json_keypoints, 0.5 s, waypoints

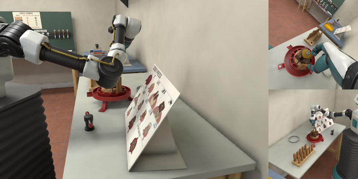R 462 -374 248, -7 10 -99, 67 74 2, 40, tips 15 19 124, 24 74 126, 7 74 126, -10 41 62, -22 39 56. Base. Camera -504 -784 454, 90 29 -33, 31 -95 0
{"arm": {"points": [470.8, -386.0, 367.0, 442.0, -396.2, 247.2, 482.0, -352.2, 248.6], "thumb": [15.1, 19.4, 124.1], "index": [23.7, 73.8, 125.5], "middle": [6.7, 74.1, 125.6], "ring": [-9.9, 40.6, 62.2], "little": [-21.8, 39.3, 56.3]}, "base": [0.0, 0.0, 0.000]}

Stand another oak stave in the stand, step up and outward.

{"arm": {"points": [479.1, -373.8, 380.0, 450.1, -379.7, 259.9, 498.6, -345.0, 261.3], "thumb": [15.2, 19.5, 124.1], "index": [23.6, 74.3, 125.4], "middle": [6.7, 75.0, 125.5], "ring": [-9.9, 40.4, 66.0], "little": [-21.7, 39.3, 59.1]}, "base": [-0.1, -0.3, 0.000]}
